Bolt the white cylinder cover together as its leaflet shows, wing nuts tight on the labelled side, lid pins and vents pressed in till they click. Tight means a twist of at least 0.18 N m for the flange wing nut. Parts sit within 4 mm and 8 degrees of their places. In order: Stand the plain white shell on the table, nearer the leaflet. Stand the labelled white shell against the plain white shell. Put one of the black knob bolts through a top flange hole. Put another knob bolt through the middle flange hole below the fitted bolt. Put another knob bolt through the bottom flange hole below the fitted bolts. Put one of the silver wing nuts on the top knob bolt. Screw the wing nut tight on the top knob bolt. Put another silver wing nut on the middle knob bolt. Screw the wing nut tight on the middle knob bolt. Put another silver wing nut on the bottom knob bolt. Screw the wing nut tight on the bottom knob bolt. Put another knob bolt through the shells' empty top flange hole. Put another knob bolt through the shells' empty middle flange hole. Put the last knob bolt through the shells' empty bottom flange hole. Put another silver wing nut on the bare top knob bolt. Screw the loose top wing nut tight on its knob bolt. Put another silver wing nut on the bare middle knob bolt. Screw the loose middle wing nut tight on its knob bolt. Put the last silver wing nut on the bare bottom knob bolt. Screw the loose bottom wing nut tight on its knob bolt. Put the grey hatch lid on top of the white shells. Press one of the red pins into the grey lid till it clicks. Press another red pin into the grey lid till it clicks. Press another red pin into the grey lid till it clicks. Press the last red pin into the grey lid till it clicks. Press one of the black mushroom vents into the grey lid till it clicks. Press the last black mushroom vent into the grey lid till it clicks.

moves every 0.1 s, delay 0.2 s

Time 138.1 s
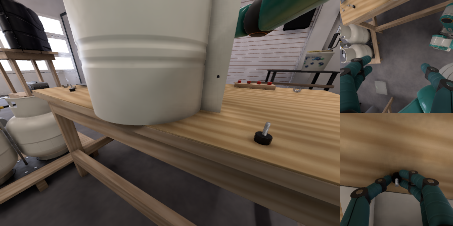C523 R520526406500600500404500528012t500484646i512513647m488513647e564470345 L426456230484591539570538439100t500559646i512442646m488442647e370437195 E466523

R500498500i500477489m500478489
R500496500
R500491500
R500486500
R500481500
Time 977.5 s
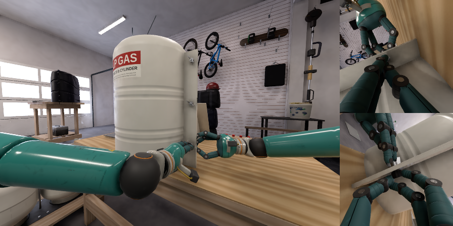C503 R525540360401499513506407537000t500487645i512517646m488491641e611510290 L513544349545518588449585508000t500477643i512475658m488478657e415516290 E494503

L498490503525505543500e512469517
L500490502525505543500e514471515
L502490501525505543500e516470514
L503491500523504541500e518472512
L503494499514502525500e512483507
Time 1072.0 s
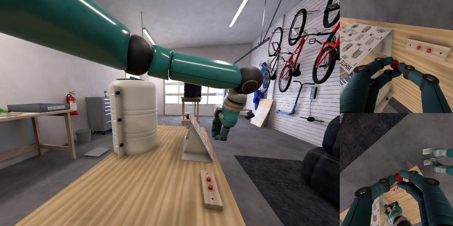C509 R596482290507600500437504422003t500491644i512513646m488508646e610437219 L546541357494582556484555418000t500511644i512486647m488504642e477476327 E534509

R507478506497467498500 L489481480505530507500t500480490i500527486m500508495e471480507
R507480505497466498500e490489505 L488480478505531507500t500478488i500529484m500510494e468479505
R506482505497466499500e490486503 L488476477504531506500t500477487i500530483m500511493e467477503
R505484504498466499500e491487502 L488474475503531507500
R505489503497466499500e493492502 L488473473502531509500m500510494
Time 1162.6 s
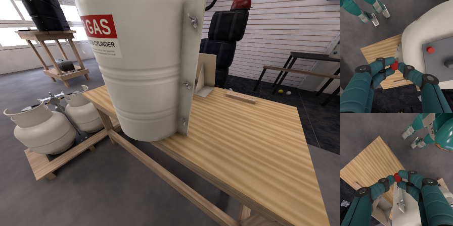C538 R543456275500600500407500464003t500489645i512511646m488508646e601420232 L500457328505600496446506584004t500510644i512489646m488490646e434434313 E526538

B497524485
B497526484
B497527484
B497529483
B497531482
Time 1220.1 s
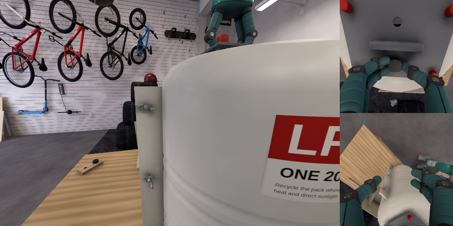C512 R612470287500600500454500411059t500461646i512538646m488537647e605442218 L535483322502600500402502483021t500519644i512480646m488481646e461444319 E534512

hold
hold
L500498500
L499497500
hold
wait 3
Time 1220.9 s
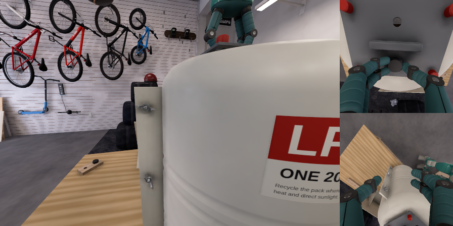C512 R612470287500600500454500411059t500461646i512538646m488537647e605442218 L535482322503600500402503483021t500519644i512480646m488481646e461444319 E534512

L501500500
L500497500
L500495500
L500496500
L500498499
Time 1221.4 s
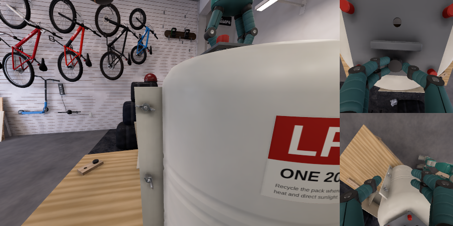C512 R612470287500600500454500411059t500461646i512538646m488537647e605442218 L535482322502600500402502483021t500519644i512480646m488481646e461444319 E534512

hold
L500500500
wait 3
L500501500
hold
L501501500
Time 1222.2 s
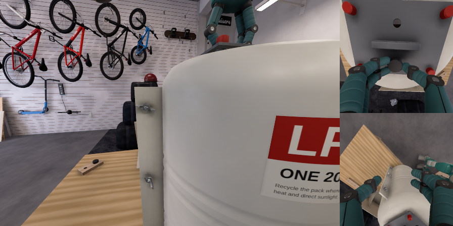C512 R612470287500600500454500411059t500461646i512538646m488537647e605442218 L535480322502600500402502483021t500519644i512480646m488481646e462443318 E534512

hold
hold
hold
L499501500
L499503500
L500504500
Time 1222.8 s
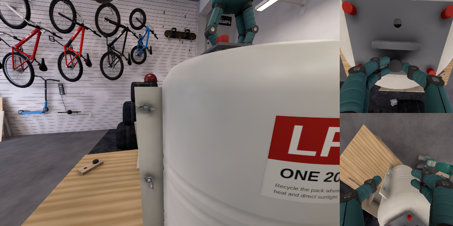C512 R612470287500600500454500411059t500461646i512538646m488537647e605442218 L535481322502600500402502483021t500519644i512480646m488481646e462443318 E534512

L500505500
L500505500
L500505501
L500505500
L500506500
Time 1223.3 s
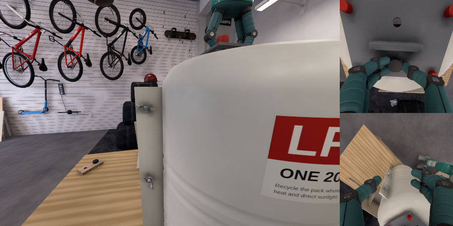C512 R612470287500600500454500411059t500461646i512538646m488537647e605442218 L535483322502600499402502483021t500519644i512480646m488481646e461444319 E534512

L500507500
L500509500
hold
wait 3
L501507500
L501505500
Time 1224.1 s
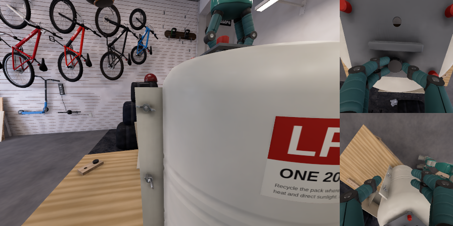C512 R612471287500600500454500411059t500461646i512538646m488537647e605442219 L535484322503600500402503482021t500518644i512480646m488480646e461445319 E534512

L500503500
L500502500
L500501500
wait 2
Lt500478490i500518494m500518493
Lt500492497i500506498m500506498
Lt500501500i500499500m500499500
Lt500502500i500498500m500498500
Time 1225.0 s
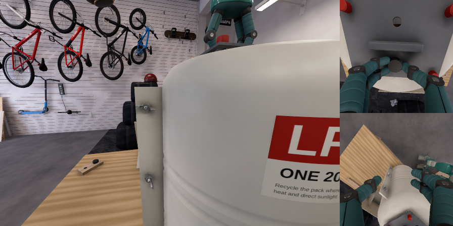C512 R612470287500600500454500411059t500461646i512538646m488537647e605442218 L535483322503600500402503483022t500519644i512480646m488480646e461445319 E534512

Lt500503500i500497500m500497500
Lt500503500i500497500m500497500
Lt500503500
Lt500503500i500499500
hold
L500499500t500503501
L500496500
L500492500m500499500
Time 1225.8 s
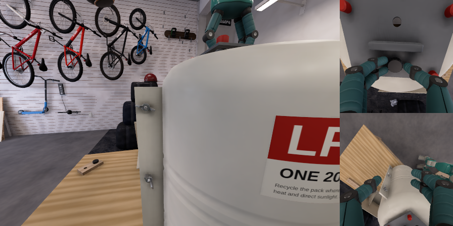C512 R612470287500600500454500411059t500461646i512538646m488537647e605442218 L535483322502600500402502483031t500523644i512475646m488476646e461445319 E534512

L500491500
L500492500t500501500m500499500
L500494500i500499500m500499500
Lt500502500
hold
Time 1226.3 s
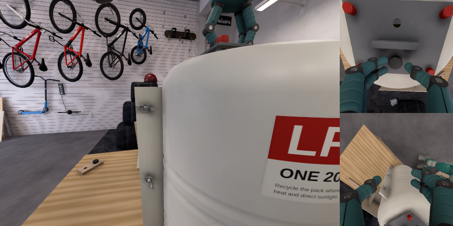C512 R612470287500600500454500411059t500461646i512538646m488537647e605442218 L535480322502600500402502483033t500525645i512475646m488475646e462443318 E534512

L500500500
hold
Lt500497500i500503500m500504500
Li500504500m500505500
Lt500496500i500504500
Lt500497500i500504500m500505500
Lt500497500i500504500m500505500
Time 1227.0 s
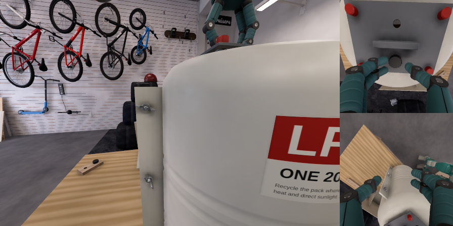C512 R612470287500600500454500411059t500461646i512538646m488537647e605442218 L535479322502600500402502483031t500525645i512476646m488477646e462443318 E534512

Lt500497500i500504500m500505500
Lt500497501i500504500m500505500
Lt500497501i500504500m500505500
Lt500496500i500504500m500505500
Lt500495500i500504500m500505500
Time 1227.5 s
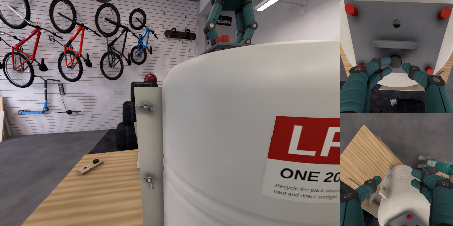C512 R612470287500600500454500411059t500461646i512538646m488537647e605442218 L535479322502600500402502483020t500520645i512482646m488484647e462443318 E534512

Lt500495500i500504500m500505500
Lt500495500i500504500m500505500
Lt500495500i500504500m500505500
Lt500495500i500504500m500505500
Lt500495500i500504500
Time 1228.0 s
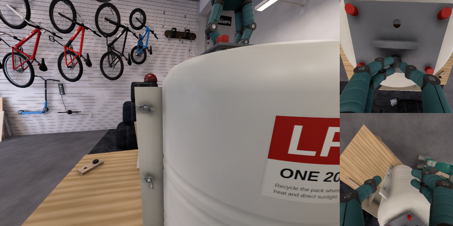C512 R612470287500600500454500411059t500461646i512538646m488537647e605442218 L535479322502600499402502483007t500514645i512488646m488491647e462443318 E534512

Lt500495500i500504500
Lt500496500i500504500
Lt500497499i500502499m500503499
Lt500488494i500509496m500510495
Lt500478487i500516492m500518491
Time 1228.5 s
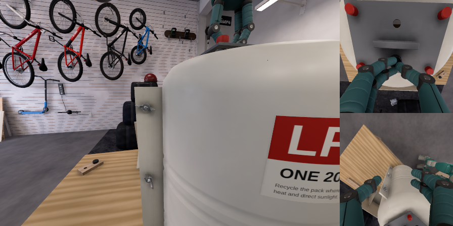C512 R612470287500600500454500411059t500461646i512538646m488537647e605442218 L535479322502600499402502483000t500507646i512493646m488496647e462443318 E534512

Lt500473481i500521488m500522486
Lm500521487
L500502500t500477484m500520488
L500504500i500518490
L500505500
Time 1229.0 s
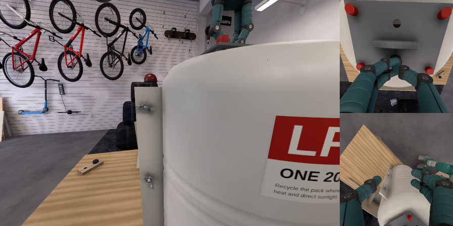C512 R612470287500600500454500411059t500461646i512538646m488537647e605442218 L535479322502600499402502483000t500500642i512498644m488500644e462443318 E534512

L500506500
L500506500i500517490
L499507500
L499508500
L499510500
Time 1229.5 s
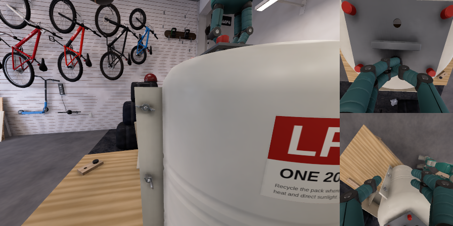C512 R612470287500600500454500411059t500461646i512538646m488537647e605442218 L535481322503600500402503483000t500500642i512499644m488501644e461444319 E534512

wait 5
L499511500
L499512500
hold
hold
hold
L499509500t500483489i500513493m500513493e498499500
L499504500t500501498i500497500m500496500e498497499
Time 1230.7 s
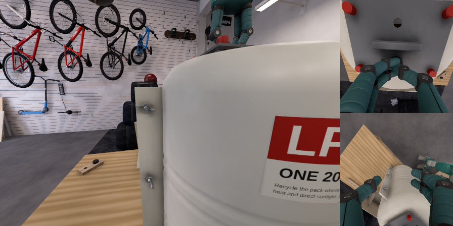C512 R612471287500600500454500411059t500461646i512538646m488537647e605442219 L535481322503600500402503483000t500499642i512499643m488501643e461444319 E534512

L499494500500500500500t500522503i500481503m500482503e500497499
L498484501t500525504i500474503m500475503e501493497
L495476503500498499500t500526504i500476503e497488495
L489477505500496500500t500515502m500483501e491486495
L478489512500493500500e479489499
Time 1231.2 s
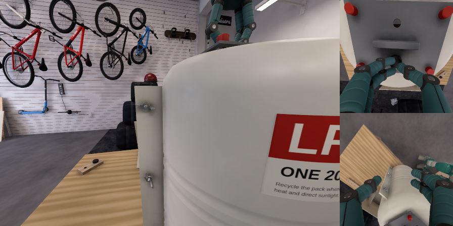C512 R612470287500600500454500411059t500461646i512538646m488537647e605442218 L535478322503600500402503483012t500515644i512485646m488488645e461442318 E534512

L467499518500489500500t500503500i500498500e467495503
L457507523500485500500m500498500e458501505
L450514525499483500500
L448517526499482500500
L448517527499481500500
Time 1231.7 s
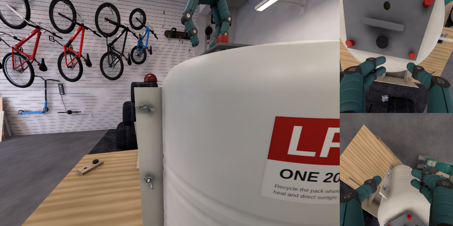C512 R612470287500600501454500411059t500461646i512538646m488537647e605442218 L520473330504600501406504466042t500530645i512471647m488471646e447438318 E534512

L450518526499481501500
L450519526499480501500e459507493
L449520526499480500500
L449520526500480500500
L449522526500479501500
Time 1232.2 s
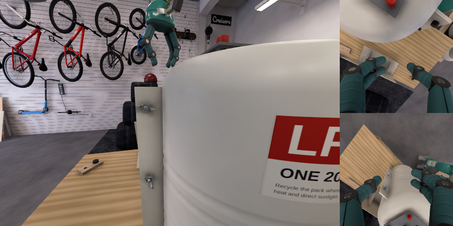C512 R612470287500600500454500411059t500461646i512538646m488537647e605442218 L491482344503600501425503434042t500530645i512471647m488471646e422443317 E534512

L450523525499478501500
L451523525499478500500
L451524525500478500500
L450526524500477500500
L451527524500476500500
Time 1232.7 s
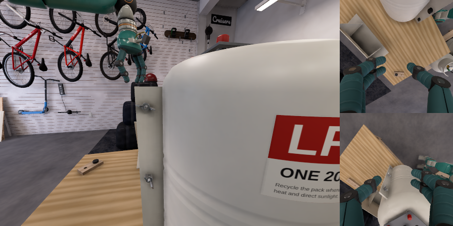C512 R612470287500600500454500411059t500461646i512538646m488537647e605442218 L463494358503600501457502410042t500530645i512471647m488471646e404449311 E534512

L453528523499476500500
L453529523499475500500
L454531522500474501500
L454533522500473501500
L455535521500472500500
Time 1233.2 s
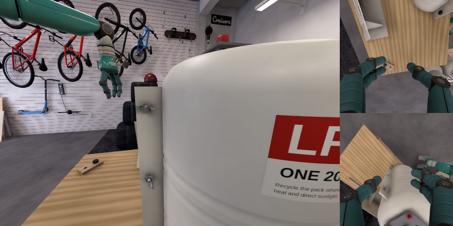C512 R612470287500600500454500411059t500461646i512538646m488537647e605442218 L436509371502600501502501400042t500530645i512471647m488471646e395453307 E534512

L456536520500471500500
L458538519499470500500
L460539518499470500500e511516511
L465538515500473501500e512517512
L471532512501477501500e511518511
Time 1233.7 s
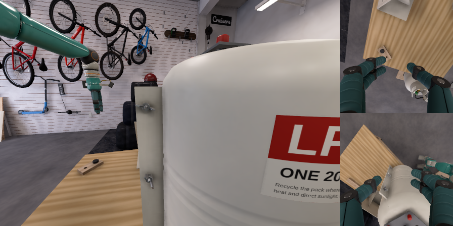C512 R612470287500600500454500411059t500461646i512538646m488537647e605442218 L411529382501600500554499416042t500530645i512471647m488471646e396459309 E534512

L479525508500482500500
L488514506500489500500
L495508502500495501500
hold
L500500500
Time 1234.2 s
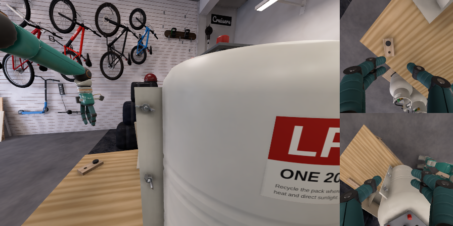C512 R612470287500600500454500411059t500461646i512538646m488537647e605442218 L397545388501600500582499443042t500530645i512471647m488471646e402469315 E534512

hold
R500501500 L500501500
R501506501499500500500e503508504 L500505500e498505500
R501514502e507516505 L500512500499500500500e496513501
R501521502498500501500e511523505 L500519499e494519501
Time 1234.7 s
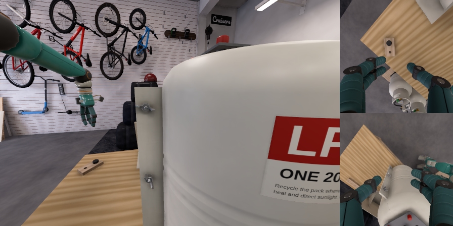C512 R612470287500600500454500411059t500461646i512538646m488537647e605442218 L396545388500600500583500444042t500530645i512471647m488471646e402469315 E534512

R501521501e512525503 L500520500500500500500e492520500
R500522500e512523500 L499522500500500501500e494521500
R500520500e510519499 L499520500e496519501
R500517500e508517500 L500517500e495517501
R500516500e507518500 L500516501e495516500
